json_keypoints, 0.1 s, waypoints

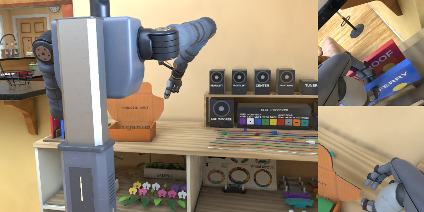R 687 -84 218, -4 37 -93, 99 12 0, 23, tips 15 27 125, 24 65 125, 6 66 125, -10 40 66, -21 39 60. L 534 430 143, 0 0 -100, 1 -100 0, 8, tips 15 -35 124, 23 -58 125, 7 -58 125, -9 -40 59, -21 -40 54. Base. Camera -1089 -504 479, 95 25 -17, 25 -97 -3
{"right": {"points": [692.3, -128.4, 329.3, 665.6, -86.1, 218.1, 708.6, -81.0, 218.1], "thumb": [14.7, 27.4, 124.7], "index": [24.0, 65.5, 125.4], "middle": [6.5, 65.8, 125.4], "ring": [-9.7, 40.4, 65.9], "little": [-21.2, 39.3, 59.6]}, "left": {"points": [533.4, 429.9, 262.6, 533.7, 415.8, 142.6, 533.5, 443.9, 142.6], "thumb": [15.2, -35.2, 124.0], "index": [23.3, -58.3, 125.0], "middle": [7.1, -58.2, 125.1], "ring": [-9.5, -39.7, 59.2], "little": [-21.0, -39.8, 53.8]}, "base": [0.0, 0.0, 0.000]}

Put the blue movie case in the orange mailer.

{"right": {"points": [690.8, -127.7, 330.1, 664.9, -86.1, 218.4, 708.1, -80.8, 218.9], "thumb": [14.8, 27.1, 124.7], "index": [24.0, 65.6, 125.5], "middle": [6.4, 66.0, 125.6], "ring": [-9.6, 40.5, 65.5], "little": [-21.0, 39.3, 58.7]}, "left": {"points": [533.1, 429.7, 277.6, 533.6, 419.9, 157.6, 533.5, 439.9, 157.6], "thumb": [17.0, -52.3, 117.6], "index": [22.7, -50.8, 121.9], "middle": [6.3, -50.4, 121.3], "ring": [-9.5, -40.8, 56.9], "little": [-20.7, -40.1, 52.3]}, "base": [0.2, 0.0, 0.001]}
